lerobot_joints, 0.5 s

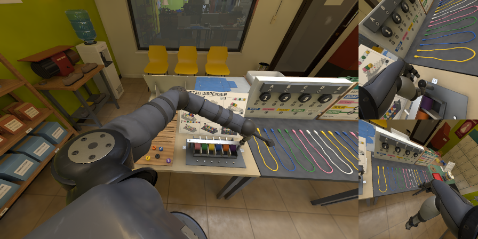R joints 110 55 -73 103 -99 95 -133, 531 -259 504, 0 0 -100, 100 0 0, 96, tips 15 -12 123, 21 106 124, 4 106 125, -13 107 122, -28 104 102. L joints 79 24 -103 82 41 -57 78, 644 81 110, 3 0 -100, -100 1 -3, 18, tips 15 -24 125, 15 -71 125, 6 -44 74, -10 -40 65, -21 -39 59. Torso joints 767. Base. Head 46 45. Camera 106 55 681, 49 51 -71, 72 -70 0
{"right_j1.pos": 110.0, "right_j2.pos": 54.6, "right_j3.pos": -73.0, "right_j4.pos": 103.3, "right_j5.pos": -98.8, "right_j6.pos": 95.2, "right_j7.pos": -133.1, "right_grip.pos": 100, "right_thumb_x.pos": 14.9, "right_thumb_y.pos": -12.0, "right_thumb_z.pos": 123.1, "right_index_x.pos": 21.1, "right_index_y.pos": 105.7, "right_index_z.pos": 124.2, "right_middle_x.pos": 3.9, "right_middle_y.pos": 106.3, "right_middle_z.pos": 125.3, "right_ring_x.pos": -12.5, "right_ring_y.pos": 106.7, "right_ring_z.pos": 121.6, "right_little_x.pos": -28.2, "right_little_y.pos": 104.4, "right_little_z.pos": 102.2, "left_j1.pos": 78.8, "left_j2.pos": 24.4, "left_j3.pos": -103.1, "left_j4.pos": 82.3, "left_j5.pos": 41.4, "left_j6.pos": -56.7, "left_j7.pos": 78.4, "left_grip.pos": 19, "left_thumb_x.pos": 15.0, "left_thumb_y.pos": -24.4, "left_thumb_z.pos": 124.8, "left_index_x.pos": 15.2, "left_index_y.pos": -71.1, "left_index_z.pos": 125.1, "left_middle_x.pos": 6.1, "left_middle_y.pos": -43.8, "left_middle_z.pos": 73.7, "left_ring_x.pos": -9.9, "left_ring_y.pos": -40.2, "left_ring_z.pos": 65.3, "left_little_x.pos": -21.4, "left_little_y.pos": -39.0, "left_little_z.pos": 59.2, "t1.pos": 767.4, "forward.pos": 0.0, "left.pos": 0.0, "turn_left.pos": 0.0, "pan.pos": 45.9, "tilt.pos": 45.5}

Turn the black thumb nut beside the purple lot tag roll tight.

{"right_j1.pos": 110.2, "right_j2.pos": 54.4, "right_j3.pos": -72.9, "right_j4.pos": 103.1, "right_j5.pos": -98.7, "right_j6.pos": 95.4, "right_j7.pos": -133.1, "right_grip.pos": 100, "right_thumb_x.pos": 14.9, "right_thumb_y.pos": -12.0, "right_thumb_z.pos": 123.1, "right_index_x.pos": 21.1, "right_index_y.pos": 105.6, "right_index_z.pos": 124.2, "right_middle_x.pos": 3.9, "right_middle_y.pos": 106.3, "right_middle_z.pos": 125.3, "right_ring_x.pos": -12.6, "right_ring_y.pos": 106.7, "right_ring_z.pos": 121.6, "right_little_x.pos": -28.2, "right_little_y.pos": 104.3, "right_little_z.pos": 102.2, "left_j1.pos": 78.1, "left_j2.pos": 19.2, "left_j3.pos": -101.5, "left_j4.pos": 78.4, "left_j5.pos": 40.9, "left_j6.pos": -71.3, "left_j7.pos": 94.1, "left_grip.pos": 21, "left_thumb_x.pos": 15.1, "left_thumb_y.pos": -22.7, "left_thumb_z.pos": 124.8, "left_index_x.pos": 14.7, "left_index_y.pos": -71.8, "left_index_z.pos": 125.6, "left_middle_x.pos": 6.0, "left_middle_y.pos": -43.8, "left_middle_z.pos": 74.0, "left_ring_x.pos": -10.0, "left_ring_y.pos": -40.2, "left_ring_z.pos": 65.8, "left_little_x.pos": -21.2, "left_little_y.pos": -39.1, "left_little_z.pos": 59.5, "t1.pos": 766.9, "forward.pos": 0.0, "left.pos": 0.0, "turn_left.pos": 0.0, "pan.pos": 45.8, "tilt.pos": 45.5}
